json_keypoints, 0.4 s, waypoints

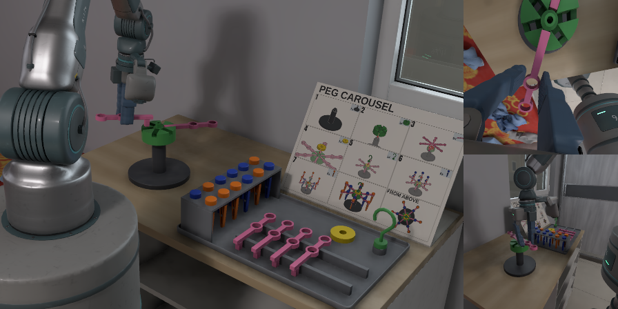R 531 173 183, -9 6 -99, -68 -73 1, 28. Base. Camera -744 -703 835, 82 37 -44, 43 -90 3
{"arm": {"points": [541.5, 165.5, 301.9, 547.1, 190.6, 182.3, 514.6, 155.9, 182.9]}, "base": [0.0, 0.0, 0.000]}

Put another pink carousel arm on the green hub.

{"arm": {"points": [542.6, 165.4, 297.5, 544.4, 185.8, 177.7, 517.6, 158.0, 178.8]}}
